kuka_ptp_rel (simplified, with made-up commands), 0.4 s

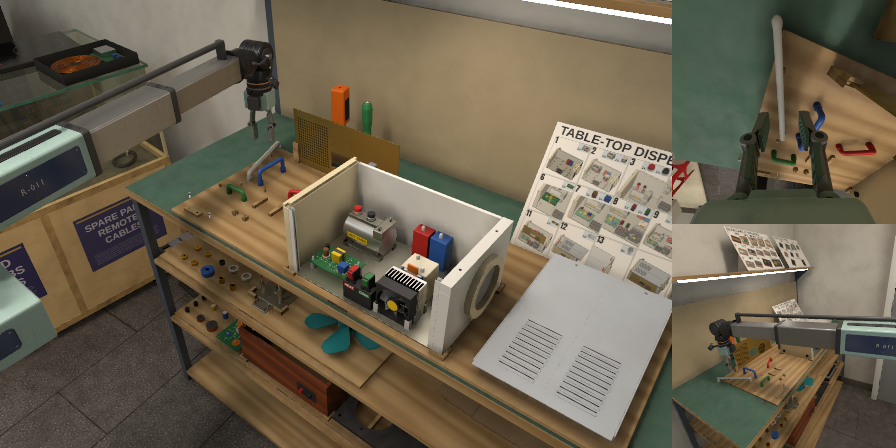R joints -9 90 208 209 -1 -94 -13, 902 131 106, -6 -3 -100, 37 -93 0, 38. Torso joints 701. Base. Camera -33 -926 829, 61 52 -60, 63 -77 -2

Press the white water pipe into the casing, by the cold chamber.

PTP_REL {A1 -0.12, A2 -1.19, A3 1.0, A4 1.0, A5 0.23, A6 1.24, A7 -0.20}
